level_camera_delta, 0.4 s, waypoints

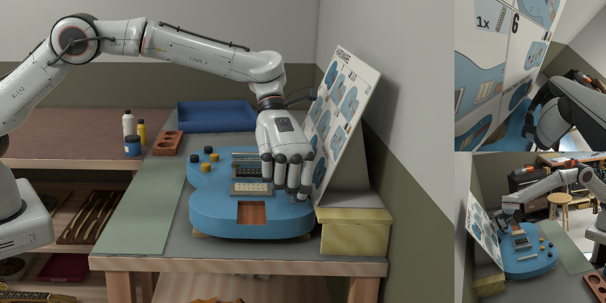R 141 441 882, 1 100 -4, 24 -4 -97, 0, tips 25 52 154, 26 79 156, 9 64 89, -14 61 79, -31 59 72. Base. Camera 512, 0 35 94, 100 0 0

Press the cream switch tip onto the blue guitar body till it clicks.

R500502501500500500501t503516494i503485491m500500500r500500500l501500500 B500500500
